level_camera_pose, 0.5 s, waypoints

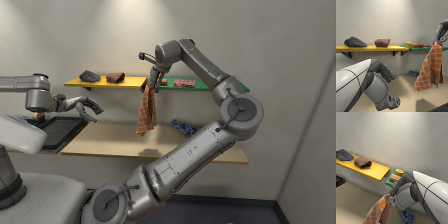R -74 230 790, -32 92 22, 7 -21 98, 0, tips 18 47 134, 25 59 136, 6 51 134, -11 52 132. L -331 362 734, 65 74 14, -6 24 -97, 50, tips 13 -18 134, 25 -83 136, 6 -84 135, -11 -84 132. Base. Camera 622, 1 42 91, 100 -2 0
R482558447468592522507479598000t500500500i500500500m500500500r500500500 L417590434565574514494524403050t500500500i500500500m500500500r500500500 B500500500

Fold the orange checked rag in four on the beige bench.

Rt501515494i497487495m500499500r500501500 Lt500500501
